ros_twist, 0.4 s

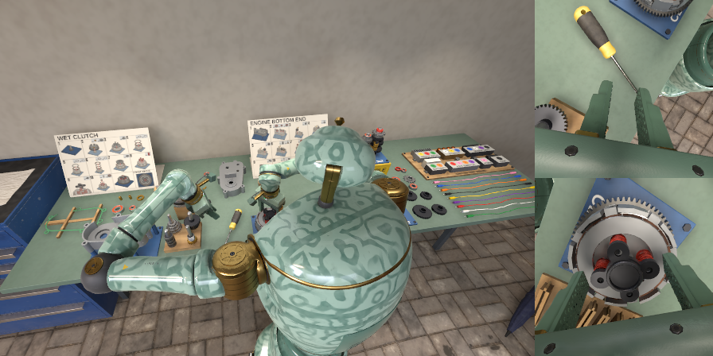R 361 0 96, 1 -1 -100, 91 42 1, 77. L 402 212 172, 1 -41 -91, -100 0 0, 25. Base. Camera -209 304 865, 66 -34 -67, -46 -89 -1

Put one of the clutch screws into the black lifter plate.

right_twist: {linear: {x: 0.007, y: -0.001, z: 0.041}, angular: {x: 0.00, y: 0.00, z: -0.01}}
right_gripper: {position: 0.077}
left_twist: {linear: {x: 0.000, y: 0.000, z: 0.000}, angular: {x: 0.00, y: 0.00, z: 0.00}}
left_gripper: {position: 0.025}
cmd_vel: {linear: {x: 0.000, y: 0.000}, angular: {z: 0.000}}
